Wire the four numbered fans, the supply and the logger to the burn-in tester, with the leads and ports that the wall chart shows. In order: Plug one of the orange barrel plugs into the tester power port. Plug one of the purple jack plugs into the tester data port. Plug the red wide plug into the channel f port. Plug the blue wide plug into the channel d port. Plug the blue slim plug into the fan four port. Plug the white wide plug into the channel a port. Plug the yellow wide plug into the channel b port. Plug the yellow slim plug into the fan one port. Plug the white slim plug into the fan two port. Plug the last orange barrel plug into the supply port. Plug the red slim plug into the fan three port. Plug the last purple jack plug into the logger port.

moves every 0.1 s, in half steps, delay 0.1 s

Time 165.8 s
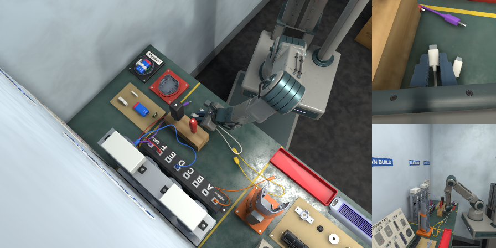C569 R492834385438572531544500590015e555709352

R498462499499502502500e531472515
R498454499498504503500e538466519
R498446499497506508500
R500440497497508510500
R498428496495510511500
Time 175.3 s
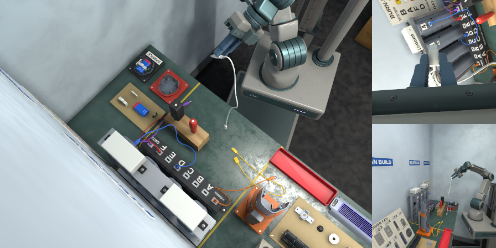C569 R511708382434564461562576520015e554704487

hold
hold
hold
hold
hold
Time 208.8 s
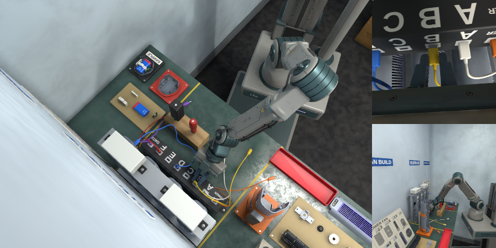C569 R491809308453569445575499434015e572699358

hold
R500512500
R500518500
R500524500
R500526500
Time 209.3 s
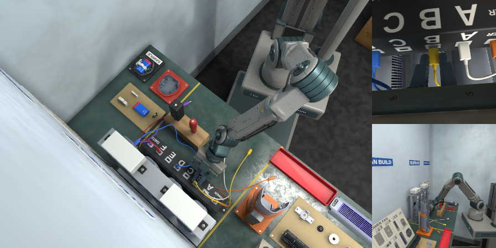C569 R491810308453569445575499434015e572701356

R500518500
hold
R500508500
R500498500
R502496501
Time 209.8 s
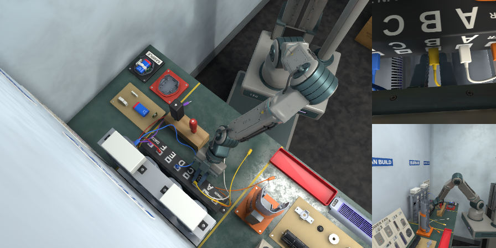C569 R491810308453570446575499434015e572700357

hold
hold
R502496501500500500513
hold
hold
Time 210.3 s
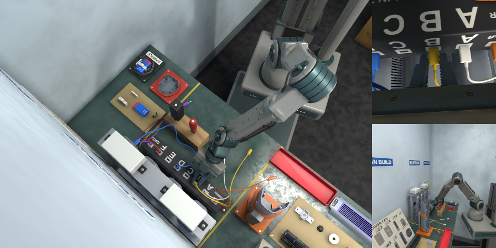C569 R491810308453570446575499434028e572699357

hold
R500498503
R511484513
R521468525
R532452538
R538446547501502498500
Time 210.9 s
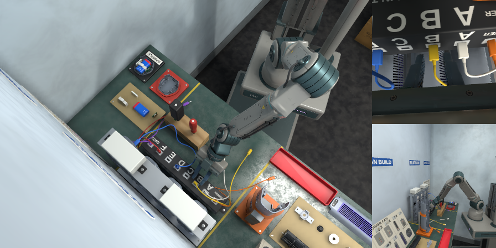C569 R494805311453570446575499434028e574694364

R543452553508504499500
R544468556518504498500
R534498549530506499500
R521522539538508498500
R517534532543508499500
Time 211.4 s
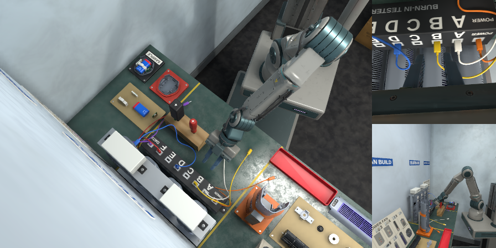C569 R504799324452579461572511432028e579685378

R517534532541508497500
R518530533542508496500
R521530532542508493500
R522528531540508489500
R527526531539506486500
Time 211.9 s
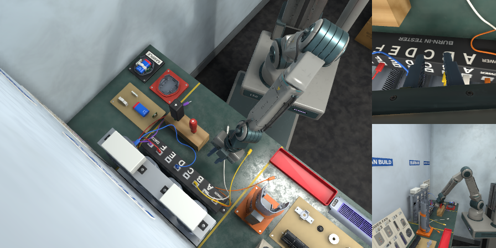C569 R509806331454588492569530434028e575686376

R528524530537506482500
R530524526537506479503
R532522520533506474500
R534520517533506472500
R535518513529504469500
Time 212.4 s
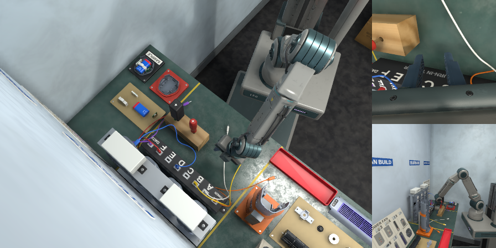C569 R517812338473593525573537442031e567690370

R537518509528504468500e458526473
R538516505526504467500
R540514502524504466500
R543514499523504465500
R542512496523504465500
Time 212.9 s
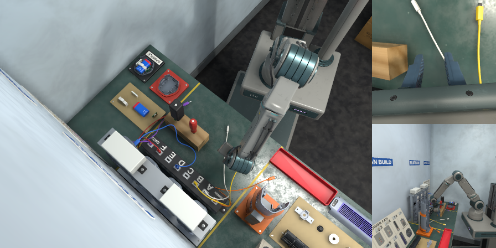C569 R526816339497590544580528447031e558697363

R542510493521502463500
R543510491519502462500
R543510491519502462500
R542512493519504462500
R541524497516502467500
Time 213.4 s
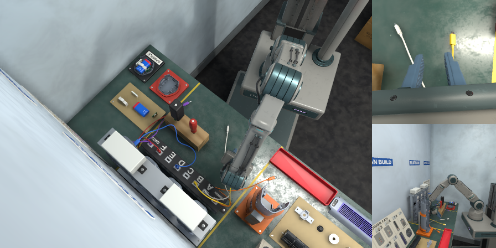C569 R538819337528575560585509449031e549708355

R539538508513502472500
R531544515507502483500
R518542516503502492500
R508526513
hold
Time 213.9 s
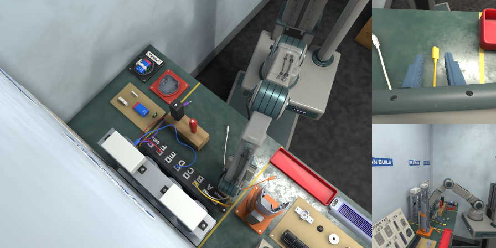C569 R545827340539567564585500448031e545717350

hold
hold
R502504501496502502497
R504506505491504506500
R506508509487506508500
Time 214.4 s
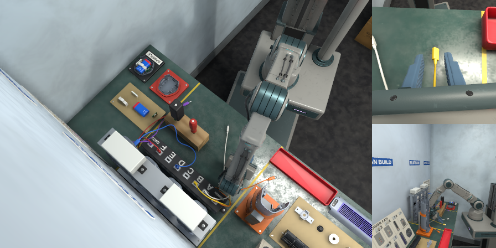C569 R545828340539568562585500447028e545715351

R506508509487506508494
R507510507487506508500
R507510507487506508500
R507514507488506506500
R506518509491504506500
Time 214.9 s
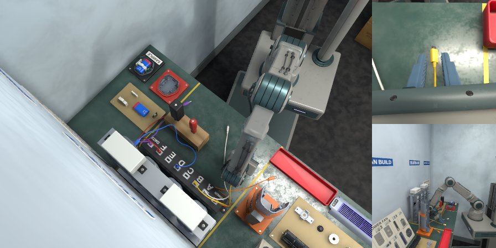C569 R547831343536578551582500442022e547710354

R505522506
R504520505
R502514501
hold
hold
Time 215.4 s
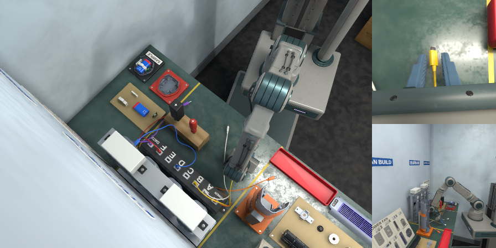C569 R547835344535579549581500441022e546711354

R500500500500502500478
hold
hold
hold
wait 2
R502484501498500496500
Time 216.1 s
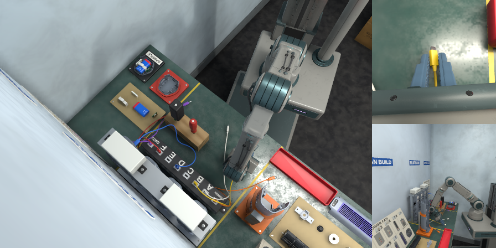C569 R547835344536579549581500441013e546711354

R504472501494500491500
R507474500490500483500
R510490500486502475500
R513498499484502471500
R513498499480502469500
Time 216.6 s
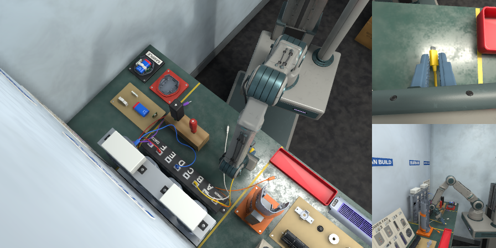C569 R550831344550576540578479441013e540708359

R516496499480502469500
R514498500482502467500
R514498500482502467500
R513496499482502467500
R513494499482504470500
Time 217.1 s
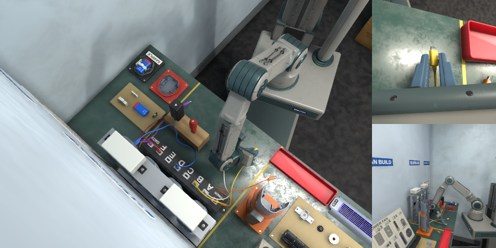C569 R553830343571565527567449446013e528712365

R510498500484502474500
R509510501491502481500
R504518501495500489510
R503516500498500496508
R500508500498500499500
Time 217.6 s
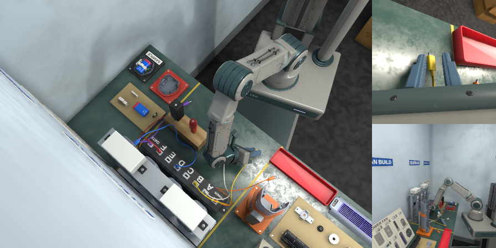C569 R555832343578558522560438449021e520717367

R500504500
R498500499500500500509
R490488497
R476478495502500504506
R477476494509500511500
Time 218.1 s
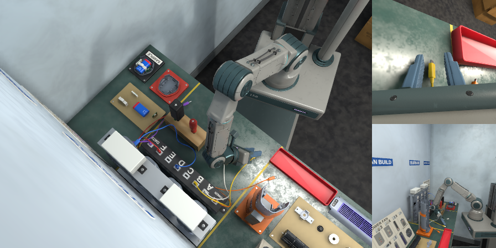C569 R552829342578558523560439449032e521716368

R490486493516500519500
R501496496523500523500
R501500496526500526500
R502500497526500529500
R502502497526498529500
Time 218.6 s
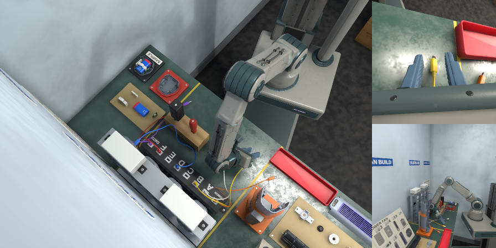C569 R552828341564568536571465439032e531712362

R502502497525498527500
R501500496525500527500
R501498498524500525500
R501498498523500523500
R501500498517498517500
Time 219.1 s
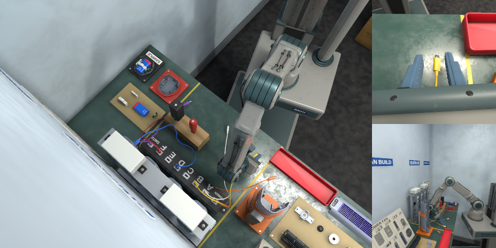C569 R552828341550571549576492435032e542711355

R501500498511498513500
R500500500505500506500
hold
hold
R501504496499504502497
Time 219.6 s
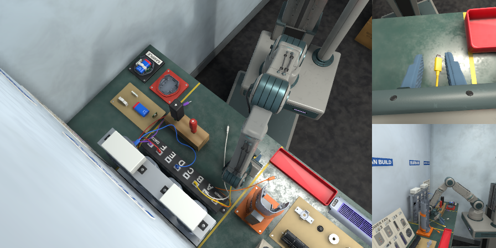C569 R552828341546571553576500435032e545712353

R500506493498510503494
R499506492497514505500
R499506494495516504500
R501512496495514504500
R502518497498510503500
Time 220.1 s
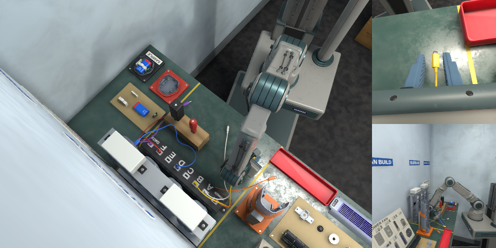C569 R552831339549574546568500427026e544711354

R503522500
R504520501499502502497
R503514502
hold
hold
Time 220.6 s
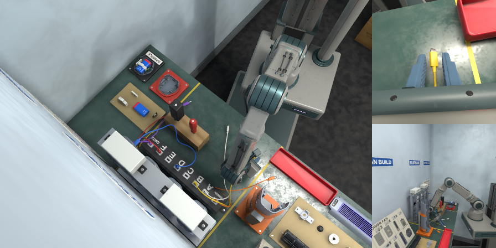C569 R553834339549575545567501426023e544713353

R500498500500500500489
hold
R500500500
R500504500
R498506499
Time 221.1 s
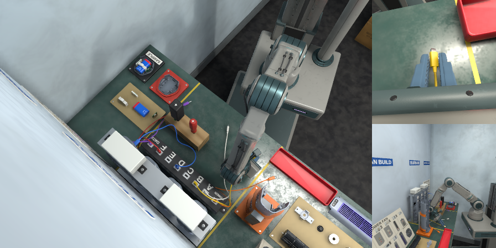C569 R553834339549575545567501426014e544713353

R498506499
R500506500
hold
hold
R500502500500500500493
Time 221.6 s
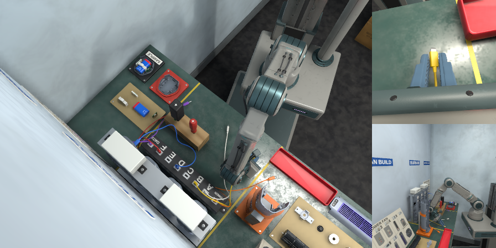C569 R553835339549575545567500426014e543714353

R500502500500500500493
R500502500500500500493
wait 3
R500500500
hold
hold
R500476500
R499452502500498500500
R495434504497488500500
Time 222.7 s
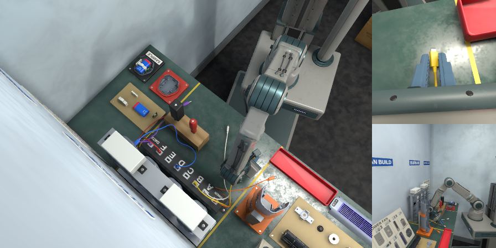C569 R553830339549575545567500426013e544711355

R491436509497478500500
R487448511494468501500
R485462514494462501500
R484472513494460501500
R482474512496458502500
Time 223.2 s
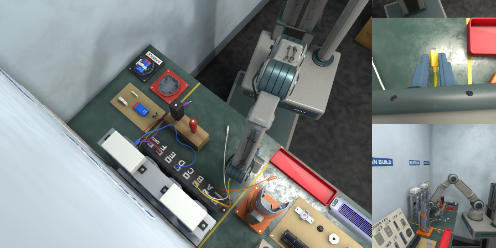C569 R549818342534578553586498449013e550702360

R482474512494458501500
R482474512494460501500
R480474510493460503500
R481476509493460503500
R483474510493458503500
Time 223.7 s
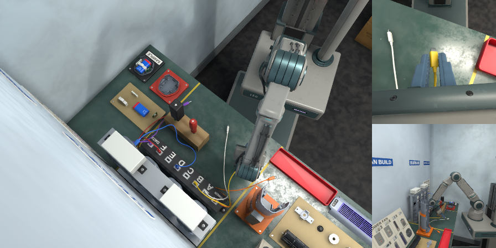C569 R544812345513581557598497483013e555696365

R483474510494460501500
R481474509494460501500
R481474509494460501500
R481474509493458503500
R483474507493458503500
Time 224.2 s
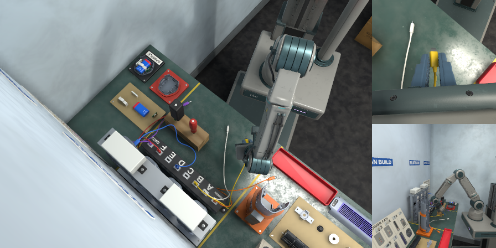C569 R540805347492585552598498519013e560690373

R482474504496460502500
R480474503498460503500
R478474499500460503500
R478474497503460502500
R474474491505460503500
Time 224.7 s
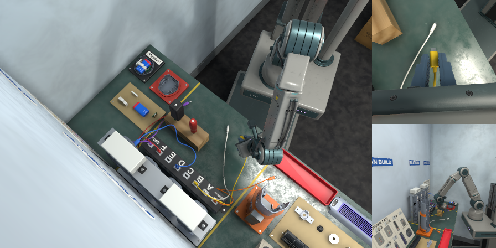C569 R535799347473585546586500551013e564685380

R472476487507460505500
R470476486509460504500
R472476485511460505500
R473474483511460505500
R474474481511460505500
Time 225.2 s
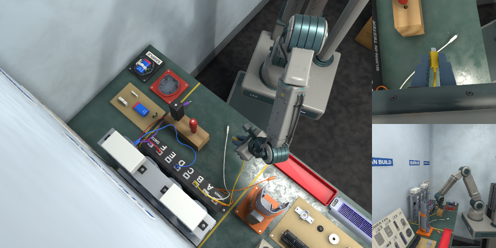C569 R528793343455580540563497578013e566683382

R473476479509460504500
R472476477509462504500
R473476476509462504500
R473476473512460504500
R475478470512460504500
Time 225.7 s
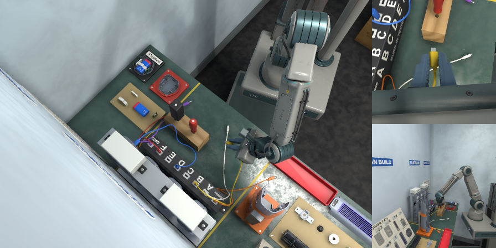C569 R521787338442576530536492593013e567682385

R474478467510460503500
R476480465510460503500
R476480465512460501500
R478480462512462501500
R479480458510462503500
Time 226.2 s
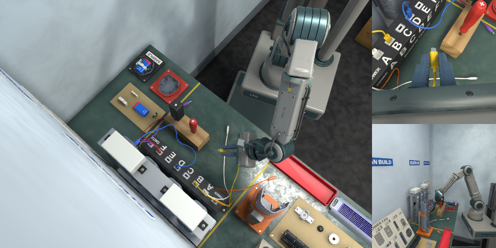C569 R515782328433573514500481598013e567682386

R483482456510460503500
R484484454512460501500
R486484454512460501500
R489484450510460503500
R493484448510460503500
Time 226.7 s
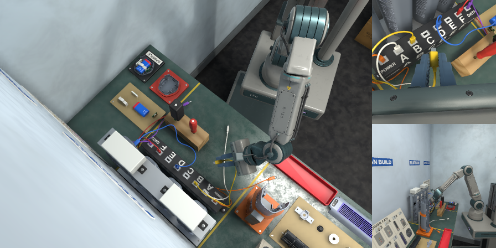C569 R511778316430571497467472590013e566681387

R494484447510460503500
R495486445510460503500
R498486444511460505500
R499484443511462505500
R497486439508462506500
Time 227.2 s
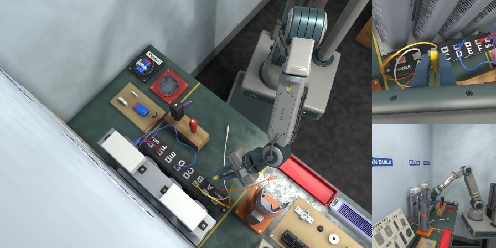C569 R511775303431570481442463573013e564682386

R483488434507470505500
R470492432505476503500
R463496442
R467498460
R482498477
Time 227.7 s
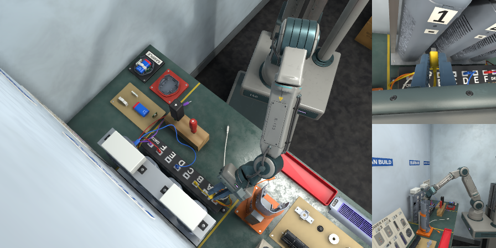C569 R504773288434570472432460561013e560686379

hold
hold
hold
hold
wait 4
R493502495503498500500
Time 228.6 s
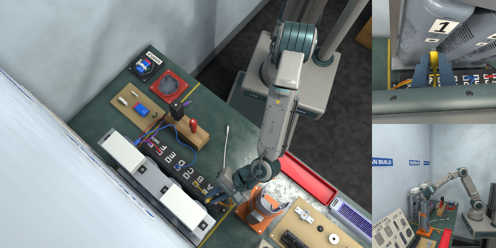C569 R503773288434570472432460561013e559686379

R486504488504496498500
R485506487
R489502487
R493498490
R491498489
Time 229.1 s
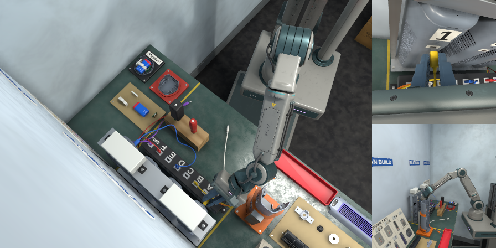C569 R501774285435571472430460559013e557688376

R491500491493498495500
R493500493490498490500
hold
hold
R495500494508500513500
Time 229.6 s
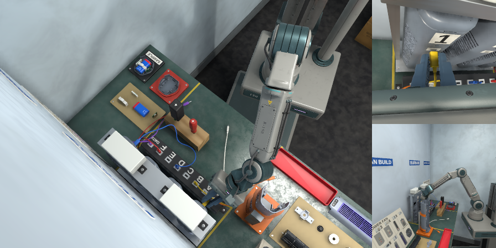C569 R500774285439573469428465561013e556688378

R495500494517500522500
R495500494513500519500
hold
R495500494495496497500
R495500494490498490500
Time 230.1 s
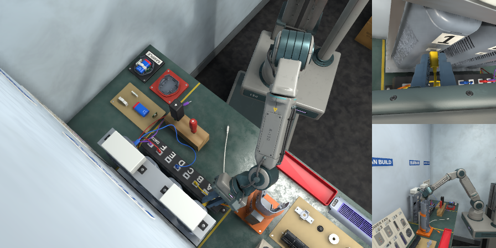C569 R500774285432569475432455558013e557689374

hold
hold
hold
R489500487
R483500483
